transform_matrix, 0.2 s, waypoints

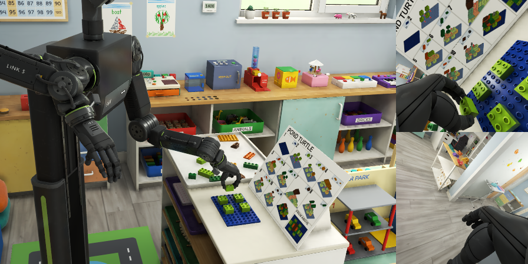R 278 -443 421, -1 0 -100, 92 -39 -1, 81, tips 13 -10 103, 18 89 104, 3 90 105, -11 90 102, -24 88 86. L 497 191 58, -6 14 -99, -86 -50 -2, 26, tips 12 -20 104, 19 -58 105, 5 -59 105, -8 -36 47, -18 -35 43. Base. Camera 675 -1260 910, -19 90 -40, 97 23 5
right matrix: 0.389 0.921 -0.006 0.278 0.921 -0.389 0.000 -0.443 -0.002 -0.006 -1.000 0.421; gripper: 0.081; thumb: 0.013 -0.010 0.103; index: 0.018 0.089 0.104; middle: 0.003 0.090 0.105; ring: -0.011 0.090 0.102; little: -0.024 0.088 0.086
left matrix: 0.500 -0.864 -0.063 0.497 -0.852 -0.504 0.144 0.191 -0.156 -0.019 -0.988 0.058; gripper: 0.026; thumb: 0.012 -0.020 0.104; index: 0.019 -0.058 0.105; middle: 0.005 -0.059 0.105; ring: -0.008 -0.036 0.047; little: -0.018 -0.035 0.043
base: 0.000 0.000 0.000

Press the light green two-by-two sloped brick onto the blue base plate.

right matrix: 0.389 0.921 -0.006 0.278 0.921 -0.389 0.000 -0.442 -0.002 -0.005 -1.000 0.421
left matrix: 0.513 -0.856 -0.065 0.496 -0.844 -0.517 0.143 0.188 -0.156 -0.018 -0.988 0.054; gripper: 0.012; thumb: 0.014 -0.036 0.100; index: 0.019 -0.049 0.103; middle: 0.005 -0.050 0.102; little: -0.018 -0.034 0.043
